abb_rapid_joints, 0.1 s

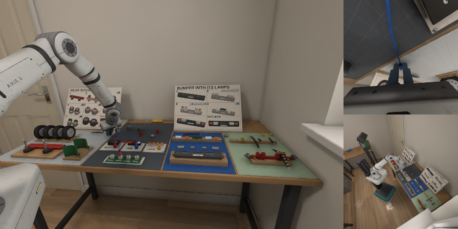R joints -49 56 90 68 33 -118, 412 570 16, -18 56 -81, -95 -30 0, 10. Torso joints 519. Base. Camera 366 -408 425, 42 85 -32, 89 -46 -4
MoveAbsJ [-48.6,56.1,89.5,68.0,33.1,-117.5], vmax, fine, tool0;
g_MoveTo 9.9;
Set_torso [519.1];
Set_base [0.0,0.0,0.0];

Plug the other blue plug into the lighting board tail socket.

MoveAbsJ [-48.6,56.2,89.3,67.9,32.9,-117.4], vmax, fine, tool0;
g_MoveTo 0.0;
